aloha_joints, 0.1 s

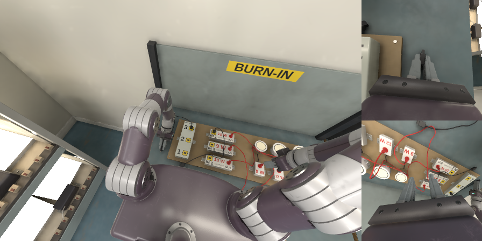R joints 41 19 6 141 45 17 -120, 287 -326 261, 17 13 -98, -58 82 1, 36. L joints 2 66 34 66 -8 49 -3, 324 223 18, -58 8 -81, 14 99 0, 13. Torso joints 829. Base. Camera 9 16 891, 52 14 -84, 25 -97 0
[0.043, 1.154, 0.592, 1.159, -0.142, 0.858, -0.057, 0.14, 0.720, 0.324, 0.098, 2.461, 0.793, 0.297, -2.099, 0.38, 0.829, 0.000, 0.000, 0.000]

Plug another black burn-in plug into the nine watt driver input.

[0.043, 1.100, 0.604, 1.201, -0.143, 0.855, -0.056, 0.00, 0.721, 0.322, 0.098, 2.462, 0.793, 0.297, -2.101, 0.38, 0.829, 0.000, 0.000, 0.000]
